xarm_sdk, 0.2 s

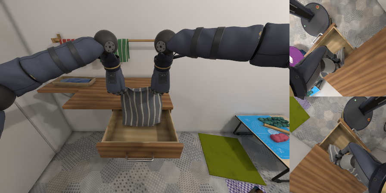R 596 -74 969, 76 7 -64, -64 -5 -77, 0, tips 14 40 125, 22 50 126, 8 51 125, -12 47 122, -28 49 110. L 597 128 969, 76 -8 -64, 64 -6 77, 0, tips 13 -41 125, 22 -47 125, 3 -48 126, -12 -47 122, -28 -49 109. Base. Head 0 33. Camera 139 0 1217, 84 0 -54, 0 -100 0
right.set_servo_cartesian([595.9, -73.5, 969.1, -130.0, 0.1, -85.2])
right.set_gripper_position(0)
right.move_thumb(14.3, 39.9, 125.1)
right.move_index(22.5, 49.8, 125.5)
right.move_middle(8.3, 50.7, 125.5)
right.move_ring(-12.3, 47.4, 121.8)
right.move_little(-27.9, 48.7, 109.6)
left.set_servo_cartesian([596.6, 128.0, 968.5, 130.0, 0.1, 84.5])
left.set_gripper_position(0)
left.move_thumb(12.7, -41.0, 124.5)
left.move_index(21.7, -46.8, 124.5)
left.move_middle(3.2, -48.2, 125.6)
left.move_ring(-12.5, -46.7, 122.0)
left.move_little(-27.8, -49.2, 109.1)
base.move(0.0, 0.0, 0.0)
head.move(0.1, 32.9)

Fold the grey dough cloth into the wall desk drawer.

right.set_servo_cartesian([584.1, -73.8, 960.7, -130.5, 0.1, -85.2])
right.move_thumb(19.4, 78.1, 104.8)
right.move_index(18.3, 29.5, 115.4)
right.move_middle(5.2, 39.4, 119.4)
right.move_ring(-12.3, 47.2, 121.7)
right.move_little(-27.8, 48.7, 109.6)
left.set_servo_cartesian([585.8, 128.2, 960.9, 130.4, 0.2, 84.5])
left.set_gripper_position(1)
left.move_thumb(19.9, -77.0, 105.6)
left.move_index(18.1, -28.7, 115.3)
left.move_middle(4.9, -38.0, 120.0)
left.move_little(-27.7, -49.7, 109.1)
